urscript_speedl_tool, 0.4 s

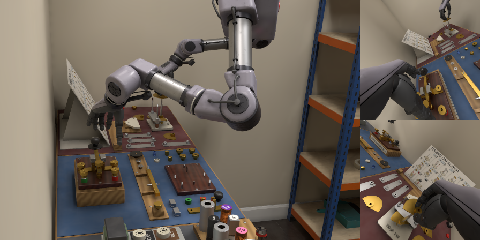R -49 560 1885, -5 100 -2, -88 -5 -46, 12, tips 15 33 124, 22 60 125, 5 59 125, -12 43 56, -28 40 51. L -181 510 1253, -3 100 5, 50 5 -87, 96, tips 15 12 123, 26 -105 124, 5 -106 125, -16 -106 122, -40 -102 103. Base. Camera 721, 2 34 94, 100 -5 0

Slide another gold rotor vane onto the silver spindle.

speedl(in_tool([0.003, 0.005, 0.030, -0.01, 0.08, 0.10]), a=5) # right
rq_move(254) # right
set_thumb([0.000, 0.000, 0.000]) # right
set_index([0.000, 0.000, 0.000]) # right
set_middle([0.000, 0.000, 0.000]) # right
set_ring([0.000, 0.000, 0.000]) # right
set_little([0.000, 0.000, 0.000]) # right
speedl(in_tool([0.000, 0.000, 0.000, 0.00, 0.00, 0.00]), a=5) # left
rq_move(0) # left
set_thumb([0.000, 0.000, 0.000]) # left
set_index([0.000, 0.000, 0.000]) # left
set_middle([0.000, 0.000, 0.000]) # left
set_ring([0.000, 0.000, 0.000]) # left
set_little([0.000, 0.000, 0.000]) # left
set_base([0.000, 0.000, 0.000])
